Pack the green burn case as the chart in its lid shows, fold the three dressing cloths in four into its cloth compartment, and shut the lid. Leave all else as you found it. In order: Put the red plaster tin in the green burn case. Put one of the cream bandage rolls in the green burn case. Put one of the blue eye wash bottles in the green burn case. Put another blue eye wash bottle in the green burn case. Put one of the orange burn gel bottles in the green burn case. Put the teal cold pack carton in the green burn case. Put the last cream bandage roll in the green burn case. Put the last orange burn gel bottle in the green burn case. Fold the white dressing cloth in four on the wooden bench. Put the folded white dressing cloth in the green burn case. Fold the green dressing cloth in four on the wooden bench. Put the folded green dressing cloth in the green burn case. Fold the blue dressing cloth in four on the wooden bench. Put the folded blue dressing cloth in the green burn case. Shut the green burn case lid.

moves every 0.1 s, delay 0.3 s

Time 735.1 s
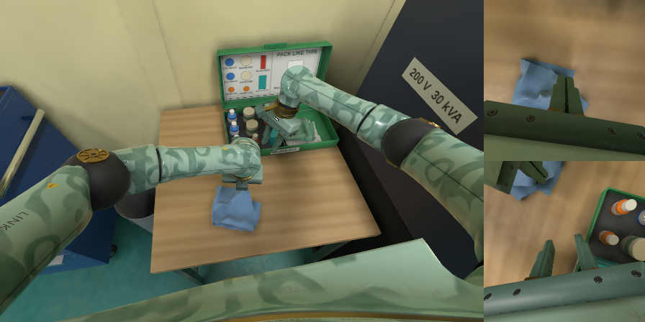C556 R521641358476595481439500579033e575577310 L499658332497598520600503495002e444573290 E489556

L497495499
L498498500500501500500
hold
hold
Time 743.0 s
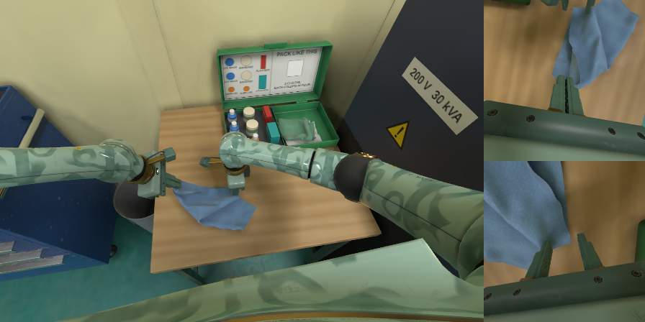C556 R494668335497600502486497599041e556590301 L453645325537590521513517402002e387554276 E489556

R499502500504500501500
R499502499504500500500
R500501497503500500500
R500501495502500501500
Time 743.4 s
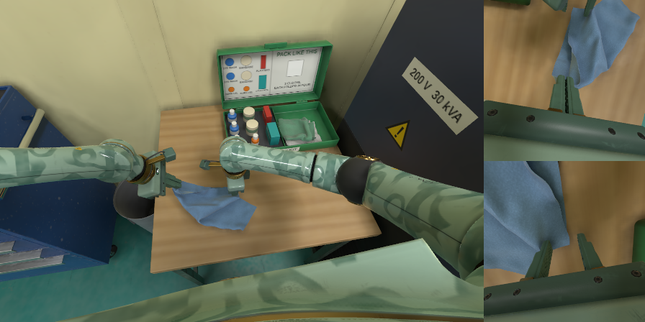C556 R493669335495599509487490599041e557591300 L453645325537590521513517402002e387554276 E489556

R501500494502500500500
R501500492
R502500492501500500500
R502500492
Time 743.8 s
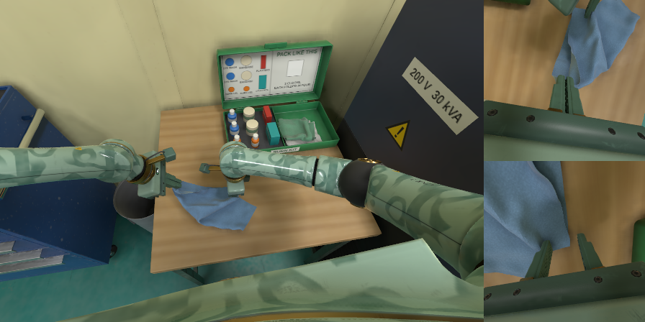C556 R493669334495599513487486598041e558592299 L453645325537590521513517402002e387554276 E489556

R502499492
R501499491501500500500
R502500491
R502500491
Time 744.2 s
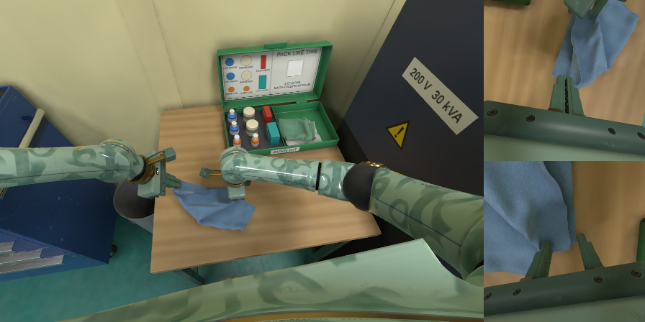C556 R494669331495599515487484598041e561594298 L453645325537590521513517402002e387554276 E489556

R502500492
R501500492501500500500
R501499492
R501498492
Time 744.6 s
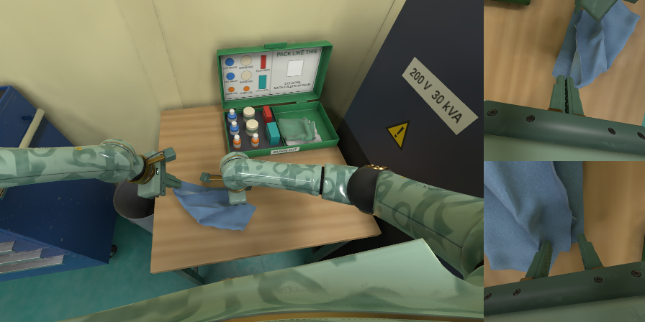C556 R494669328495599516487484598041e562594297 L453645325537590521513517402002e387554276 E489556

R502497494
R501495496
R501493498499500500500
R500492499498500500500
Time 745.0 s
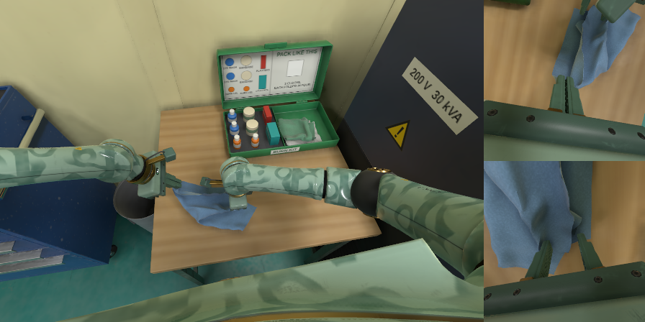C556 R495669325495598517487483598041e564595296 L453645325537590521513517402002e387554276 E489556

R500492499
R500493500499500500500
R500494500499500500500
R500496499
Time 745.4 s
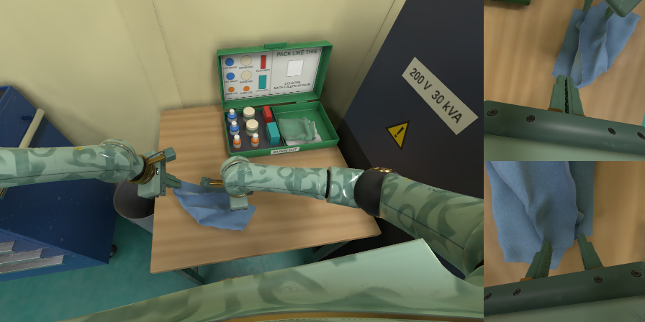C556 R495666323494599515487484598041e565595296 L453645325537590521513517402002e387554276 E489556

hold
hold
hold
R500499502499500500497
